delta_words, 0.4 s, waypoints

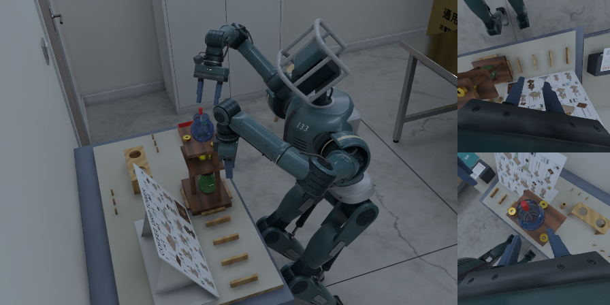R -114 855 1395, -19 86 -48, -93 0 37, 53. L -39 920 1100, 0 100 0, -12 0 -99, 38. Base. Camera 1252, -3 61 79, 100 5 0

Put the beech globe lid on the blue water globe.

R left 35 down 134 away 81 ccw 23 open 21 L right 0 B500500500
